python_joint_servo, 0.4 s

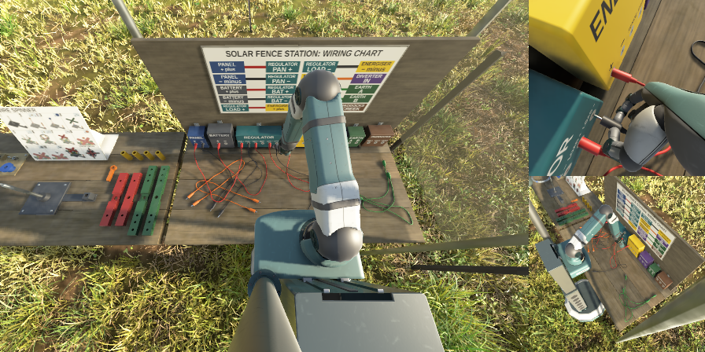R joints -10 55 112 -8 116, 576 111 66, 43 62 -65, 1 -73 -69, 2, tips 18 35 105, 20 57 108, 7 46 61. Torso joints 786. Base. Head 0 64. Camera 2 173 896, 44 0 -90, 0 -100 0
arm.servo_j([-0.167, 0.963, 1.947, -0.131, 2.026])
arm.gripper.move(0.002)
arm.move_thumb(0.018, 0.035, 0.105)
arm.move_index(0.020, 0.057, 0.108)
arm.move_middle(0.007, 0.046, 0.061)
torso.move(0.786)
base.move(0.000, 0.000, 0.000)
head.move(0.001, 1.116)

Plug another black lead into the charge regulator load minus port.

arm.servo_j([-0.167, 0.969, 1.928, -0.118, 2.025])
arm.gripper.move(0.000)
arm.move_thumb(0.020, 0.041, 0.102)
arm.move_index(0.021, 0.047, 0.100)
arm.move_middle(0.007, 0.045, 0.061)
